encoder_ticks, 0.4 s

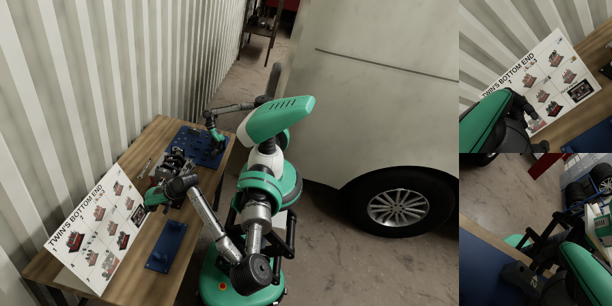R joints 98 82 -105 106 117 -99 -150, 324 -352 49, 5 24 -97, -98 21 0, 37, tips 15 21 124, 23 72 125, 6 73 125, -10 40 66, -21 39 60. L joints 101 101 -63 134 90 -81 33, 381 339 282, 0 1 -100, -100 1 0, 22, tips 15 -21 124, 15 -73 125, 6 -43 74, -10 -40 66, -21 -39 60. Torso joints 230. Base. Camera 96 935 1112, 9 -77 -63, -96 -23 14
3158,2985,853,3250,3376,920,336,37,15,21,124,23,72,125,6,73,125,-10,40,66,-21,39,60,3195,3201,1330,3574,3073,1128,2429,22,15,-21,124,15,-73,125,6,-43,74,-10,-40,66,-21,-39,60,230,0,0,2048

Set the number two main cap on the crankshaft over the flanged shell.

3153,2985,853,3249,3374,924,334,31,15,26,124,23,67,125,6,68,125,-10,40,66,-22,39,59,3195,3201,1330,3574,3073,1128,2429,22,15,-21,124,15,-73,125,6,-44,73,-10,-40,66,-21,-39,60,230,0,0,2048
